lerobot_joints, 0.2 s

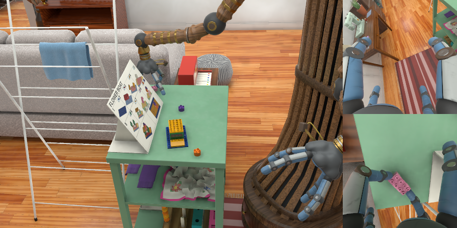R joints 35 31 14 49 -2 -87 -54, 560 -649 787, -2 16 -99, 99 13 0, 59, tips 0 -40 172, 137 0 165, 0 39 172, -137 0 165. L joints 20 3 28 109 44 -90 36, 589 491 1042, 71 -27 -65, -29 -95 8, 195, tips 0 110 179, 110 0 179, 0 -110 179, -110 0 179. Torso joints 566. Base. Camera 1195 1073 1869, -33 -75 -57, -90 44 -7
{"right_j1.pos": 35.4, "right_j2.pos": 31.0, "right_j3.pos": 13.5, "right_j4.pos": 49.1, "right_j5.pos": -1.9, "right_j6.pos": -86.8, "right_j7.pos": -53.9, "right_grip.pos": 30, "right_thumb_x.pos": 0.0, "right_thumb_y.pos": -39.9, "right_thumb_z.pos": 171.9, "right_index_x.pos": 137.0, "right_index_y.pos": 0.1, "right_index_z.pos": 164.7, "right_middle_x.pos": -0.4, "right_middle_y.pos": 38.9, "right_middle_z.pos": 171.9, "right_ring_x.pos": -136.8, "right_ring_y.pos": -0.2, "right_ring_z.pos": 164.6, "left_j1.pos": 19.8, "left_j2.pos": 3.3, "left_j3.pos": 28.2, "left_j4.pos": 108.8, "left_j5.pos": 43.5, "left_j6.pos": -89.9, "left_j7.pos": 36.0, "left_grip.pos": 100, "left_thumb_x.pos": 0.0, "left_thumb_y.pos": 109.7, "left_thumb_z.pos": 178.8, "left_index_x.pos": 109.8, "left_index_y.pos": 0.0, "left_index_z.pos": 178.8, "left_middle_x.pos": 0.0, "left_middle_y.pos": -109.8, "left_middle_z.pos": 178.8, "left_ring_x.pos": -109.8, "left_ring_y.pos": 0.0, "left_ring_z.pos": 178.8, "t1.pos": 566.2, "forward.pos": 0.0, "left.pos": 0.0, "turn_left.pos": 0.0}

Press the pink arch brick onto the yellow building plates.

{"right_j1.pos": 33.8, "right_j2.pos": 26.5, "right_j3.pos": 14.2, "right_j4.pos": 59.5, "right_j5.pos": -0.9, "right_j6.pos": -92.5, "right_j7.pos": -51.7, "right_grip.pos": 23, "right_thumb_x.pos": 0.0, "right_thumb_y.pos": -32.9, "right_thumb_z.pos": 167.5, "right_index_x.pos": 128.9, "right_index_y.pos": 0.1, "right_index_z.pos": 169.7, "right_middle_x.pos": -0.4, "right_middle_y.pos": 29.4, "right_middle_z.pos": 166.6, "right_ring_x.pos": -128.8, "right_ring_y.pos": -0.2, "right_ring_z.pos": 169.6, "left_j1.pos": 19.8, "left_j2.pos": 3.3, "left_j3.pos": 28.2, "left_j4.pos": 108.8, "left_j5.pos": 43.6, "left_j6.pos": -89.9, "left_j7.pos": 36.0, "left_grip.pos": 100, "left_thumb_x.pos": 0.0, "left_thumb_y.pos": 109.7, "left_thumb_z.pos": 178.8, "left_index_x.pos": 109.8, "left_index_y.pos": 0.0, "left_index_z.pos": 178.8, "left_middle_x.pos": 0.0, "left_middle_y.pos": -109.9, "left_middle_z.pos": 178.8, "left_ring_x.pos": -109.8, "left_ring_y.pos": 0.0, "left_ring_z.pos": 178.8, "t1.pos": 566.2, "forward.pos": 0.1, "left.pos": 0.0, "turn_left.pos": 0.0}
